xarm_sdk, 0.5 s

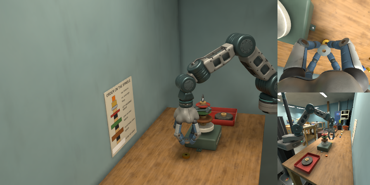R 552 330 90, 1 1 -100, 42 91 1, 38, tips 0 -27 157, 29 0 157, 0 30 157, -28 0 157. Base. Camera 217 1485 724, 41 -86 -32, -91 -41 -8
arm.set_servo_cartesian([552.2, 330.0, 90.1, 179.6, 0.2, 155.2])
arm.set_gripper_position(200)
arm.move_thumb(0.0, -27.1, 157.0)
arm.move_index(28.6, 0.0, 157.1)
arm.move_middle(0.0, 29.7, 157.4)
arm.move_ring(-28.4, 0.0, 156.9)
base.move(0.0, 0.0, 0.0)

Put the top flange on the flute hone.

arm.set_servo_cartesian([541.5, 285.9, 199.0, 179.9, 0.1, 155.2])
arm.set_gripper_position(124)
arm.move_thumb(0.0, -15.0, 152.0)
arm.move_index(10.5, 0.0, 149.7)
arm.move_middle(0.0, 10.4, 148.9)
arm.move_ring(-11.3, 0.0, 149.6)
